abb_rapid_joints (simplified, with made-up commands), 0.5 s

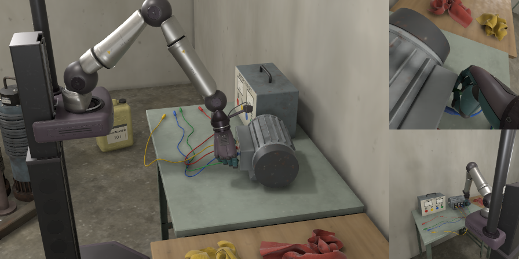R joints 11 51 -12 96 -14 20 103, 556 -197 62, 32 31 -89, -17 -91 -38, 0, tips 10 37 105, 19 55 109, 6 45 62, -10 43 56, -22 42 51. Torso joints 756. Base. Camera 141 -1697 1010, 16 87 -46, 98 -19 -2
MoveAbsJ [10.5,50.6,-12.0,96.4,-13.9,20.0,103.4], v10, fine, tool0;
g_MoveTo 0.0;
Set_thumb [10.2,36.9,104.7];
Set_index [18.5,55.4,108.7];
Set_middle [6.4,45.0,62.3];
Set_ring [-10.4,43.2,55.9];
Set_little [-22.1,41.8,50.6];
Set_torso [755.6];
Set_base [0.0,0.0,0.0];

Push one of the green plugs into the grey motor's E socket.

MoveAbsJ [10.1,50.9,-11.5,94.6,-13.9,20.6,103.3], v30, fine, tool0;
g_MoveTo 0.4;
Set_thumb [20.2,59.3,89.1];
Set_index [25.6,29.6,86.6];
Set_middle [6.4,45.1,62.3];
Set_ring [-10.7,42.8,55.4];
Set_little [-21.3,41.0,51.2];
Set_base [0.1,0.1,0.0];
